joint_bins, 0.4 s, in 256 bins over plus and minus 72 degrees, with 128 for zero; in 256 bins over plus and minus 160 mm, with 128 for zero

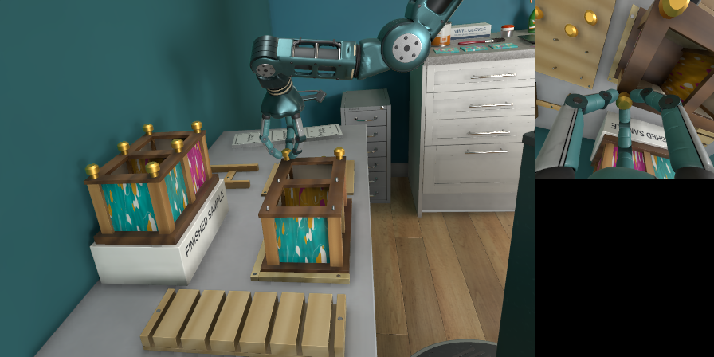R joints -62 29 69 -40 -104 -85, 346 365 157, 0 1 -100, -76 65 1, 21, tips 0 -20 152, 15 9 151, -16 9 152. Torso joints 833. Base. Camera -560 735 525, 86 -30 -40, -37 -92 -11

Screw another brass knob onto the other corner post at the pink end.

128 131 122 130 122 140 46 128 125 129 131 130 129 125 130 129 128 128 128 128
